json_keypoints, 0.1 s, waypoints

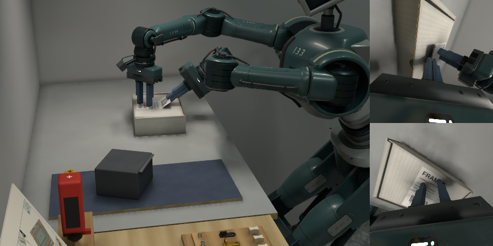R 574 -85 872, 3 1 -100, 77 -64 2, 28. L 491 -91 882, 82 6 -57, 57 5 82, 0. Base. Camera 495 1671 1505, -3 -93 -38, -100 3 -1
{"right": {"points": [570.7, -86.0, 992.3, 555.9, -69.9, 871.9, 593.0, -100.9, 872.8]}, "left": {"points": [393.1, -98.2, 950.9, 496.9, -90.2, 890.4, 485.4, -91.2, 873.9]}, "base": [0.0, 0.0, 0.000]}

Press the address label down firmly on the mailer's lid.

{"right": {"points": [572.1, -86.4, 986.2, 556.4, -69.9, 865.9, 593.7, -101.0, 866.5]}, "left": {"points": [392.9, -98.8, 952.5, 500.2, -90.7, 896.7, 480.4, -92.3, 868.8]}, "base": [0.1, 0.1, 0.000]}
